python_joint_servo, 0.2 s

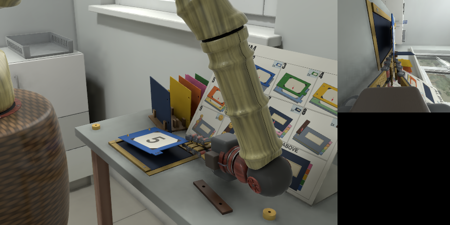R joints 50 58 29 72 50 94 104, 471 -200 45, 19 97 -16, -1 17 99, 1. Torso joints 200. Base. Camera -108 -814 452, 59 72 -37, 77 -63 0
arm.servo_j([0.879, 1.006, 0.503, 1.258, 0.869, 1.645, 1.816])
arm.gripper.move(0.001)
torso.move(0.200)
base.move(0.000, 0.000, 0.000)

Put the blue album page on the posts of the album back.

arm.servo_j([0.880, 1.009, 0.505, 1.258, 0.870, 1.636, 1.812])
arm.gripper.move(0.000)
